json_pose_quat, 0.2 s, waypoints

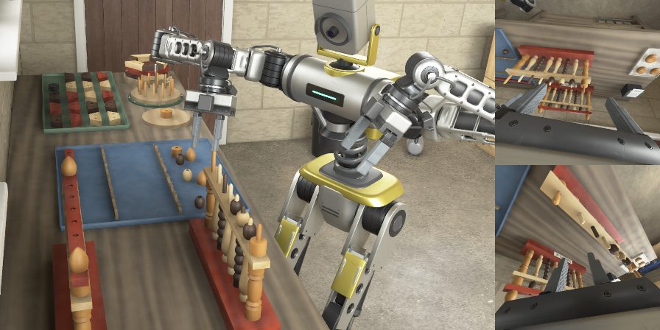R 430 -92 307, 32 19 -93, -45 89 3, 38. L 367 274 395, 41 -34 -85, 64 77 0, 110. Base. Camera 1392 913 918, -67 -61 -43, -69 72 6
{"right": {"position": [0.430, -0.092, 0.307], "rotation": [0.180, -0.227, 0.955, 0.059], "gripper": 0.038}, "left": {"position": [0.367, 0.274, 0.395], "rotation": [0.260, 0.328, 0.903, -0.094], "gripper": 0.110}, "base": [0.000, 0.000, 0.000]}

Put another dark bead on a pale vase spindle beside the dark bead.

{"right": {"position": [0.409, -0.152, 0.306], "rotation": [0.173, -0.248, 0.951, 0.066]}, "left": {"rotation": [0.260, 0.328, 0.904, -0.093]}}
